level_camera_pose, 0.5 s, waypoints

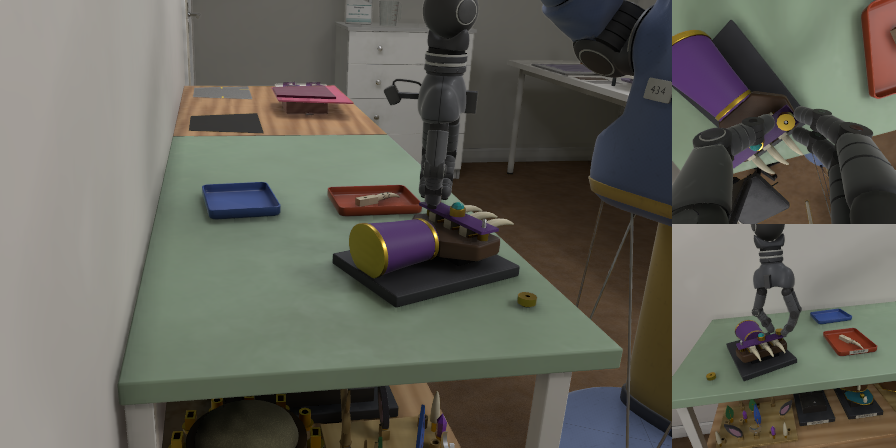R 161 302 993, 0 100 1, 20 -1 98, 24, tips 0 -24 177, 15 22 178, -15 22 178. Camera 1225, 1 34 94, 100 -3 0
R540576498500600501520499598024t500500500i500500500m500500500

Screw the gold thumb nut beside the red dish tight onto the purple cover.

R541575498500600501428500570024i500499500
